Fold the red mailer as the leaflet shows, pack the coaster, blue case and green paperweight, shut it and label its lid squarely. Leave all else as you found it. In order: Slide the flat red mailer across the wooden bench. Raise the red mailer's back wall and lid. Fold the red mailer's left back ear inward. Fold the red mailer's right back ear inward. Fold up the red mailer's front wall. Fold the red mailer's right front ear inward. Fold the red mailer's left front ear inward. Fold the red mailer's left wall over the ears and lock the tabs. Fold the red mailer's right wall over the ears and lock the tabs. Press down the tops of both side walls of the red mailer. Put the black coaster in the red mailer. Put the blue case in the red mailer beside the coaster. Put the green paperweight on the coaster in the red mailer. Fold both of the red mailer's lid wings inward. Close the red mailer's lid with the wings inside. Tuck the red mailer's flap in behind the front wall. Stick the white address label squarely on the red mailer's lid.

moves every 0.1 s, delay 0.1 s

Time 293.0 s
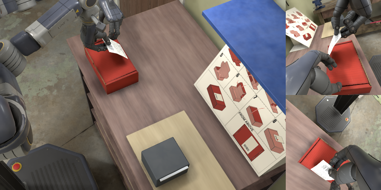C557 R469727459555577532434564461000t515542623i523553624m506552624r490543556l478542551e402686407 L465743485479594472433507574040t515480624i523425626m506425626r490460566l479461560e390706494

hold
R499499498
R499501499
R501509501497500499500
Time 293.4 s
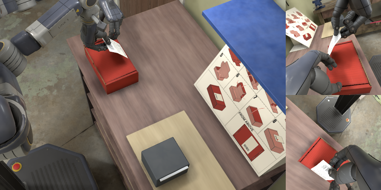C557 R469727459555577532434564461000t515542623i523553624m506552624r490543556l478542551e402686407 L465743485479594472433507574040t515480624i523425626m506425626r490460566l479461560e390706494

R503517502495500497500
R502517500
R498514498499500499500
R490515494
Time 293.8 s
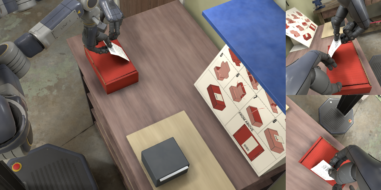C557 R470734459558577528436564458000t515542623i523553624m506552624r490543556l478542551e404689406 L465743486479594472433507574040t515480624i523425626m506425626r490460566l479461560e390706494

R484519491 L501499496
R485520491t499513495 L509502485
R488520493e491509493 L518505472
R492518495 L522507466
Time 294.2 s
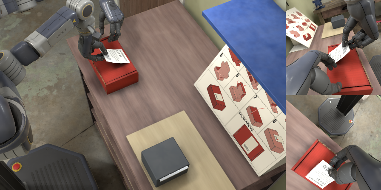C557 R464742457558577528436564458000t515542623i523553624m506552624r490543556l478542551e398695402 L468744481479594472433507574040t515480624i523425626m506425626r490460566l479461560e393707493

R496515496 L523507466
R497508497 L522506467
L520507469e515503493
R499499499 L512511480e509503495
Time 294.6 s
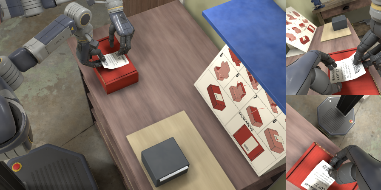C557 R462747456558577528436564458000t515542623i523553624m506552624r490543556l478542551e397697401 L478748467479594472433507574040t515480624i523425626m506425626r490460566l479461560e400709489

L503515493e503504496
L500511499
L499508499
Li500500499
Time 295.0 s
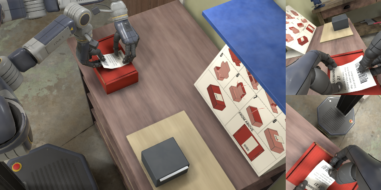C557 R462747456558577528436564458000t515542623i523553624m506552624r490543556l478542551e398697401 L480751464479594472433507574040t516481624i523425626m507425625r490460566l479461560e401710488

L498508499t498500500m499500500
hold
Lt497500500
Rt499510497i499497499m500495498
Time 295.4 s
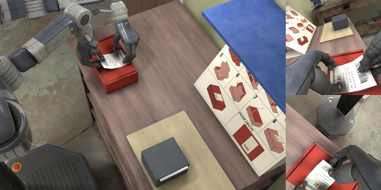C557 R462747456558577528436564458000t515542623i523553624m506552624r490543556l478542551e398697401 L480751464479594472433507574040t517481624i523425625m507425625r490460566l479461560e401710488

Rt500503499i500499500m500498499
Rt500499500i500501500m500501500 Lt499495500i500502500m499502500r500500499l500500499
Rt500498500i500502500m500502500 Lt499491499i500504500m500504499r500500497l500500497
Rt500497500i500503500m500504500 Lt499490499l501500497
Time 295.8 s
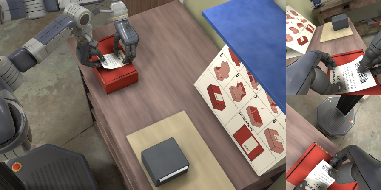C557 R462747456558577528436564458000t515540624i524555625m506553625r490543556l478542551e398697401 L480751464479594472433507574039t517480624i523427625m507425625r490460566l479461559e401710488

Rt500496500i500504500m500505500 Lt499491499m500504500r500500497
Rt500495500i500505500m500507500r500498503l500499502 L499507497t498495500m499502501r500500497l501499498
Rt500495500i500504500m500507500r500498506l501498506 Lt498499500i500499500m499500501r500500497l500500498
Ri500503501m500507501r500498506 Lt497501500r500499498l500500498
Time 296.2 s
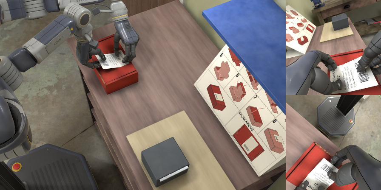C557 R462747456558577528436564458009t515536624i524560625m506559625r490542558l478541553e398697401 L480751464479594472433507574031t518475624i523429625m507429624r490460562l479460556e401710488

Rr500500502l500499502 Lt497502500i500498500m500498501l500500499
R498499498t500499501i500501501m500501501r500500502l500500502 Lr500499501l500500501
R493497495i500501500m500498500r500499503 Lt498503500l500500502
R487494492i500502500 Li500499500m500497501r500500502
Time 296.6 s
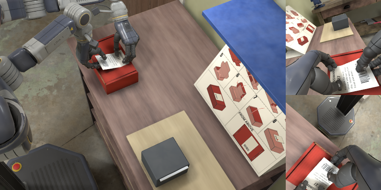C557 R462747456558576528436564458015t515533624i523562626m506564626r490541563l478539557e397697400 L480751464479594472433507574033t518476624i523427625m507429624r490459561l479460555e401710488

R482492490r500500502l500500502 Lt497503501r500500502l500500502
R485490490500502501500t500496500i500503500m500503500
R495478490501512503500t500487500i500510500m500512500r500500501e494485504 Lr500500502
R506465487501523506500t500480500i500518500m500519500 Lt497504501
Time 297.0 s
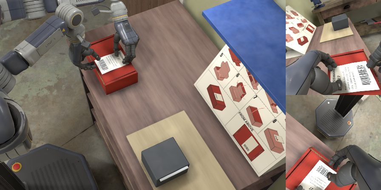C557 R455743451558577527434563460019t515530625i524565626m506564625r490540566l478539560e391695399 L480751464480594472433508574033t518476624i523427625m507429624r490459563l478460557e401710488

R516469478501528507500t500482500i500517500m500518500 Ll500500501
R523479469502529507500 L498504499
R526487464502529507500e514488510 L497493498
R527492462501529507500m500501500e516485511 L493483496
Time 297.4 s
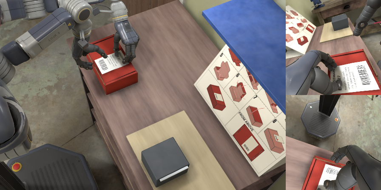C557 R463731440556583505417556494058t515511625i524584626m506584625r490540566l478539560e396688404 L480751464479594472433507574034t517476624i523427625m507428624r490459564l478460558e400710488

R526494462501529507500e518479512 L485491492t499503500i500499500r500501502l500500501
R526494462502528507500e521472513 L478509489m500499501
R527494461502528507500e528471513 L485518491
R526496463501527506500e528477510 L496513497l501501501
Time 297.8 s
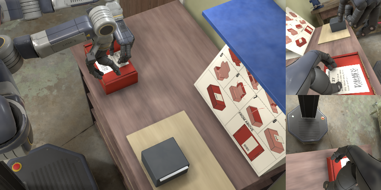C557 R475729423543589485417546532060t515510625i524584626m506584625r490540566l478539560e406677409 L474751460479594472433507574040t516481624i524426625m507426625r491460566l478460559e393714487

R517498477500516503500e520485506 L499497498
R506500493500505501500e508494502 L495484496m499500500
R499499500e501500500 L485490493t499500500
L478507489
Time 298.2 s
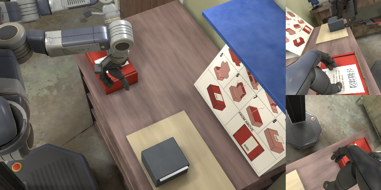C557 R481728415535591477424542549060t515510625i524584626m506584625r490540566l478539560e410673411 L472747460479594472433507574040t516481624i524426625m506426625r491460566l479461560e391714488

L485518491
L497513497
L499496499
L496483497
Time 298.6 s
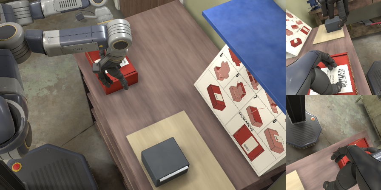C557 R480728415535591477424542549060t515510625i524584626m506584625r490540566l478539560e410673411 L467751457479594472433507574040t516481624i524426625m506426625r491460566l479461560e388717486

L487490492
L478508488e480510493
L485517491
L496512499t500505500i500495500m500495500
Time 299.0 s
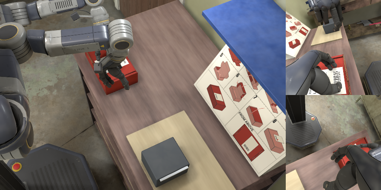C557 R480728415535591477424542549060t515510625i524584626m506584625r490540566l478539560e410673411 L461751454479594472433507574040t515481624i524426625m506426625r491460566l479461560e381720484

L497488508t500514500i500487500m500486500
L492466516t499525500i500481500m500477500
L483459530t500517500i500486500m500484500e491483517
L475467542t500507500m500494500e485481517
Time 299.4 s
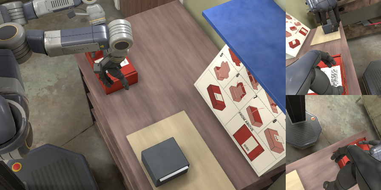C557 R480728415535591477423542549060t515510625i524584626m506584625r490540566l478539560e410673411 L459743459479594472433507574075t515499624i524409625m506407625r491460566l479461560e379716488

L471474548
L471478550t500499500
L471480550e483473517
L474481546e480461522
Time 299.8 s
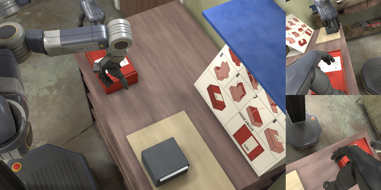C557 R480728415535591477424542549060t515510625i524584626m506584625r490540566l478539560e410673411 L446732481480594471433508573080t515501624i524406625m506405625r491460566l479461560e371707495

L483488528e487471515
L494496508
hold
hold
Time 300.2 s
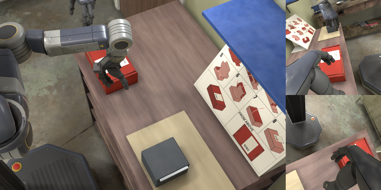C557 R480728415535591477424542549060t515510625i524584626m506584625r490540566l478539560e410673411 L440728492479594471433508574080t515501624i524406625m506405625r491460566l479461560e368700498

hold
L499499499
L499499499
hold
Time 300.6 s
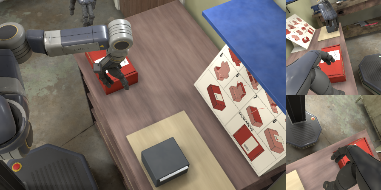C557 R480728415535591477424542549060t515510625i524584626m506584625r490540566l478539560e410673411 L440728492479594472433507574080t515501624i524406625m506405625r491460566l479461560e368700498

hold
hold
hold
hold
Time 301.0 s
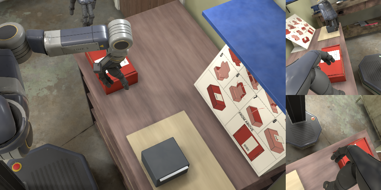C557 R480728415535591477424542549060t515510625i524584626m506584625r490540566l478539560e410673411 L440728492479594472433507574080t515501624i524406625m506405625r491460566l479461560e368700498

hold
hold
hold
hold
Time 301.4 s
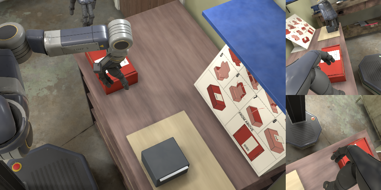C557 R480728415535591477424542549060t515510625i524584626m506584625r490540566l478539560e410673411 L440728492479594472433507574080t515501624i524406625m506405625r491460566l479461560e368700498

done
